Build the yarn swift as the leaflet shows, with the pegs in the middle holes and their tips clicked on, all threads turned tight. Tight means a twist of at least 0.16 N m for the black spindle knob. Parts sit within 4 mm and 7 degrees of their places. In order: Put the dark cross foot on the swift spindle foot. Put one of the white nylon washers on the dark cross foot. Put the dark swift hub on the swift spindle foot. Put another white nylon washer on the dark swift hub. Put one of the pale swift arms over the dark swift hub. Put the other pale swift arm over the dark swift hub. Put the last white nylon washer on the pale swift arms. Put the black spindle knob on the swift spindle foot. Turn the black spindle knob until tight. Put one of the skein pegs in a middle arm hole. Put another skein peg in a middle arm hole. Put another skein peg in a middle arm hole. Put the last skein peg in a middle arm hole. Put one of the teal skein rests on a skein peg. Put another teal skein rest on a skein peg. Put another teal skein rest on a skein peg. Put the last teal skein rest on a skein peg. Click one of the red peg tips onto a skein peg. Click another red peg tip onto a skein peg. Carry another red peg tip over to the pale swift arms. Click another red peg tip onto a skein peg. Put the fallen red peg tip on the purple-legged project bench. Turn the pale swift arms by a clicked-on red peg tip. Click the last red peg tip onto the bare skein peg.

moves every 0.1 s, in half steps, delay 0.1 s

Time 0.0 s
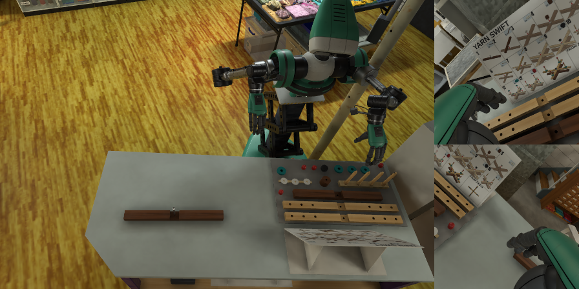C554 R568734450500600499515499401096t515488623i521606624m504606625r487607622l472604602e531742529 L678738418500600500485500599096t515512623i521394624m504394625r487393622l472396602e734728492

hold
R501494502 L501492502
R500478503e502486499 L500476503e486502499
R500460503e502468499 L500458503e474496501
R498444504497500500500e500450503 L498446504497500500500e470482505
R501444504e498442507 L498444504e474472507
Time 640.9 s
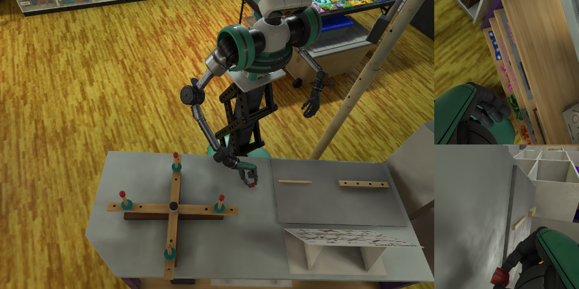C554 R572806411539561431587500549007t515532624i515564625m507545563r490543556l478542550e496750501 L658796527427542445440423521052t515487624i521420625m504419625r488420621l473417610e631738628

R500506500
hold
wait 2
R500502500
R500506500
R500508500t501510497i502487496
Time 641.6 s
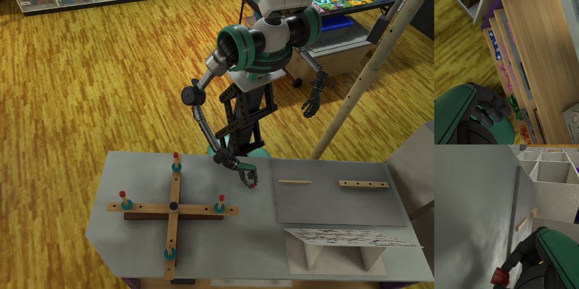C554 R572807411539561431587500550007t515532624i515564625m507545563r490543556l478542550e497751501 L658796527427542445440423521052t515487624i521420625m504419625r488420621l473417610e631738628

R500508500
R500510500
R500510500
R500508500
R500498500
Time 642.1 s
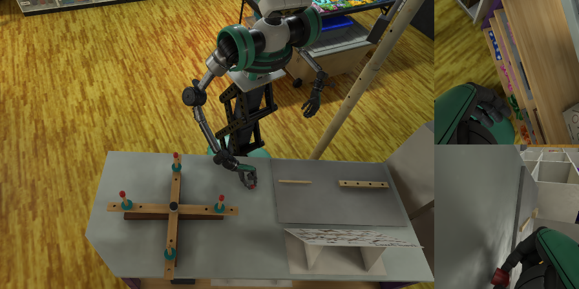C554 R572810411539561431587500550008t515532624i515563625m507545563r490543556l478542550e498752501 L658796527427542445440423521052t515487624i521420625m504419625r488420621l473417610e631738628

hold
hold
hold
hold
hold
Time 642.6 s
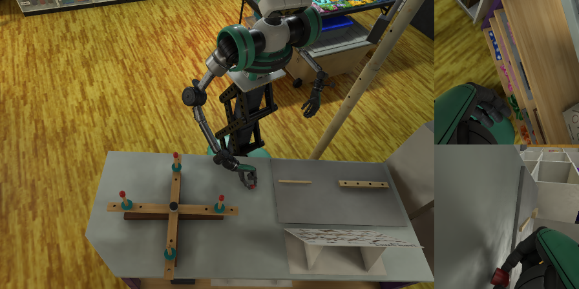C554 R572809411539561431587500550008t515531624i515563625m507545563r490543556l478542550e498751501 L658796527427542445440423521052t515487624i521420625m504419625r488420621l473417610e631738628

Rt501507498i501493498
R500498500t500501500i500499500
Rt500499500i500501500
Rt500499500i500502500
Rt500498500i500502500
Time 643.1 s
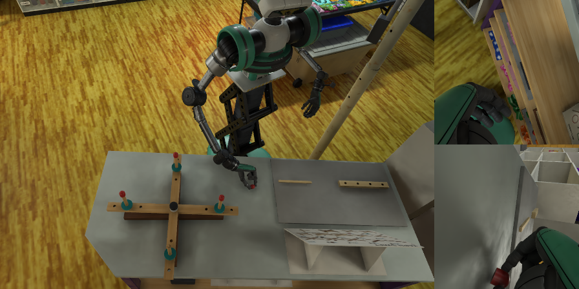C554 R572809411539561431587500550010t515530624i515565625m507545563r490543556l478542550e498751501 L658796527427542445440423521052t515487624i521420625m504419625r488420621l473417610e631738628

Rt500497500i500502500
Rt500493500i500506500m500499503r500498502l500499502
Ri500505500m500499507r500499504l500499503
R500496500i500504500m500498507r500497504l501498506
R500492500t500498500m500500506r500499506l501499503
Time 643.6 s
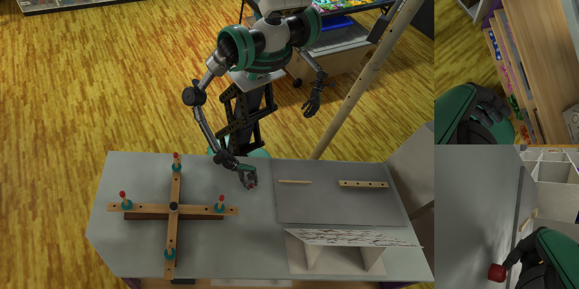C554 R572809411539561431587500550018t515524624i515570625m507544566r490542558l478541552e498751501 L658796527427542445440423521052t515487624i521420625m504419625r488420621l473417610e631738628

R500480500m500500505r500499503
R500468500m500500502r500500502l500500502
R500454500m500500502r500500502
R500446500
R500454500r500500502l500500502
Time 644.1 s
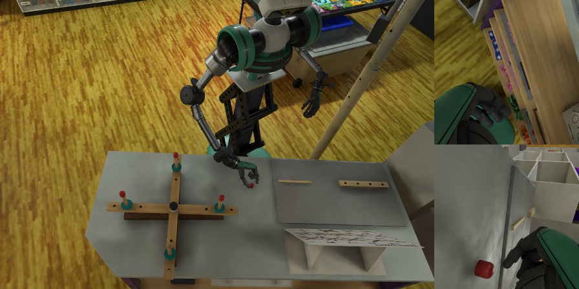C554 R572801411539561431587500550020t515522624i515572625m507543573r490540563l478540557e493748501 L658796527427542445440423521052t515487624i521420625m504419625r488420621l473417610e631738628

R500470500r500500502
R500486500r500500502
hold
Rl501499501
hold
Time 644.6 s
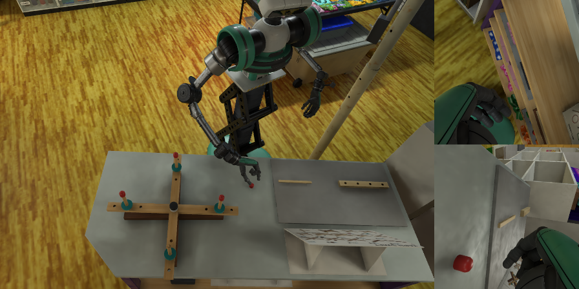C554 R572796411539561431587500550020t515522624i515572625m507543574r490540566l479539559e492747500 L658796527427542445440423521052t515487624i521420625m504419625r488420621l473417610e631738628

hold
Rt500496501i500505501m499500505
Rt500486502i500516502m499504522
Rt500474501i503523501m498524543
Rt500471498i507526498m499554545
Rt500478497i508520497m499554529
Rm502541509
